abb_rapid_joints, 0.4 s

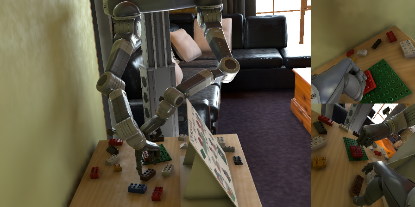R joints 38 52 -59 31 71 -98 -137, 465 -318 47, 0 0 -100, -56 83 0, 76, tips 15 1 124, 24 92 125, 7 92 126, -10 40 66, -22 39 60. L joints -17 47 -80 60 66 -43 -31, 310 -236 57, 0 0 -100, 15 99 0, 0, tips 21 -44 80, 17 -52 126, 6 -44 74, -10 -40 66, -22 -39 60. Torso joints 649. Base. Camera 1775 -781 777, -88 35 -32, 39 92 -8
T_ROB_R: MoveAbsJ [37.9,52.1,-58.8,31.0,71.2,-98.3,-137.0], vmax, fine, tool0;
T_ROB_R: g_MoveTo 76.3;
T_ROB_R: Set_thumb [14.8,0.8,124.0];
T_ROB_R: Set_index [23.6,92.0,125.3];
T_ROB_R: Set_middle [6.7,92.1,125.6];
T_ROB_R: Set_ring [-9.9,40.2,66.0];
T_ROB_R: Set_little [-21.6,39.3,59.5];
T_ROB_L: MoveAbsJ [-16.7,46.9,-80.2,60.0,66.2,-42.8,-30.7], vmax, fine, tool0;
T_ROB_L: g_MoveTo 0.0;
T_ROB_L: Set_thumb [21.3,-44.0,80.2];
T_ROB_L: Set_index [16.5,-51.6,125.7];
T_ROB_L: Set_middle [6.2,-43.9,73.9];
T_ROB_L: Set_ring [-10.2,-40.1,66.4];
T_ROB_L: Set_little [-22.4,-38.8,59.7];
Set_torso [649.3];
Set_base [0.0,0.0,0.0];

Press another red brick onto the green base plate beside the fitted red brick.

T_ROB_R: MoveAbsJ [37.9,52.1,-58.8,30.9,71.2,-98.2,-137.1], vmax, fine, tool0;
T_ROB_R: g_MoveTo 76.4;
T_ROB_R: Set_thumb [15.5,1.0,124.1];
T_ROB_R: Set_index [23.6,92.8,125.2];
T_ROB_R: Set_middle [6.7,92.0,125.6];
T_ROB_R: Set_ring [-10.0,40.6,65.4];
T_ROB_R: Set_little [-21.5,39.3,59.8];
T_ROB_L: MoveAbsJ [-17.3,47.0,-80.0,59.7,66.1,-42.6,-30.4], vmax, fine, tool0;
T_ROB_L: Set_thumb [21.7,-44.7,81.0];
T_ROB_L: Set_index [17.0,-47.6,124.4];
T_ROB_L: Set_middle [6.3,-43.9,73.8];
T_ROB_L: Set_little [-21.9,-38.3,60.0];
